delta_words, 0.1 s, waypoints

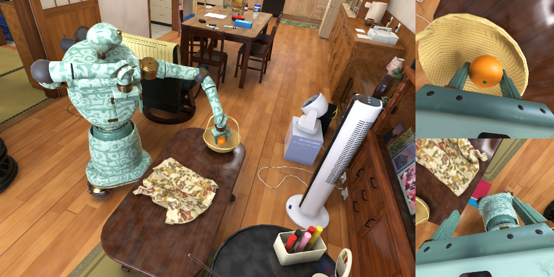R -326 680 1026, 0 100 0, -90 0 -43, 110. L 179 1043 1308, 14 97 20, -89 21 -40, 59. Camera 1598, 5 62 78, 100 -9 0

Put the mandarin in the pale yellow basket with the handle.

R right 0 L down 40 away 10 tipaway 1 cw 3 close 2
